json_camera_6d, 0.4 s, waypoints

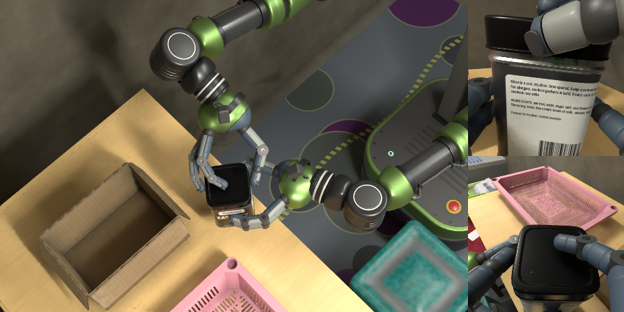R -4 43 1189, 12 99 4, -99 12 -9, 56, tips 0 -38 144, 12 16 142, -12 53 146. L -1 73 1249, -98 21 1, -19 -89 42, 67, tips 0 41 145, 12 -43 147, -12 -43 146. Camera 2421, -10 -41 -91
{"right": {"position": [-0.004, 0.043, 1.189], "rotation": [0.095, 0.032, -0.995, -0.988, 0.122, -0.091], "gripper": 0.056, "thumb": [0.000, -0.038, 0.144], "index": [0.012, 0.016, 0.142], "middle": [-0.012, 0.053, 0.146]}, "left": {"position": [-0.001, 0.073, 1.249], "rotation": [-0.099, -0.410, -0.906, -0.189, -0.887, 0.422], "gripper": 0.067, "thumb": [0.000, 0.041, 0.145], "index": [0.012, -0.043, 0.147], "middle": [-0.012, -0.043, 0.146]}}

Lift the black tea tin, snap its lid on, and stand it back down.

{"right": {"position": [-0.002, 0.048, 1.202], "rotation": [0.095, 0.034, -0.995, -0.989, 0.122, -0.090], "gripper": 0.041, "thumb": [0.000, -0.010, 0.138], "index": [0.012, 0.016, 0.142], "middle": [-0.012, 0.011, 0.139]}, "left": {"position": [-0.002, 0.070, 1.242], "rotation": [-0.097, -0.414, -0.905, -0.188, -0.885, 0.425], "gripper": 0.053, "thumb": [0.000, 0.010, 0.137], "index": [0.012, -0.016, 0.142], "middle": [-0.012, -0.016, 0.142]}}
